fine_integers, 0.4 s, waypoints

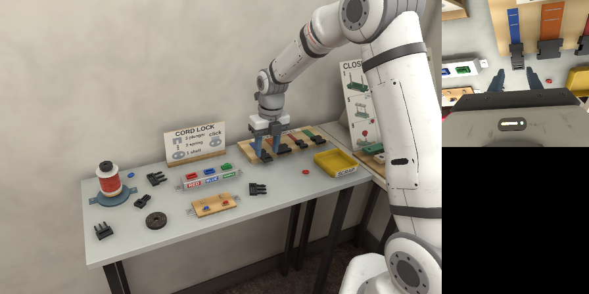R 476 -323 65, -1 0 -100, -62 -79 0, 47. Camera 187 435 610, 43 -71 -55, -86 -51 -1
47553,-32250,6507,-29667,10271,104,4730

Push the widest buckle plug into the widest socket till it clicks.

52873,-24411,9589,-27273,15277,519,7094
